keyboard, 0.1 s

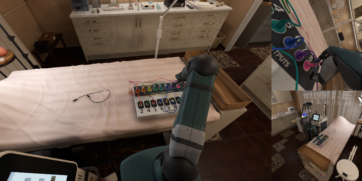R 371 716 698, 38 92 5, -13 0 99, 9, tips 18 30 107, 18 64 108, 6 43 75. Base. Head -12 49. Camera 798, 0 75 66, 100 0 0

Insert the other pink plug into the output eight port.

> e3 j3 x1
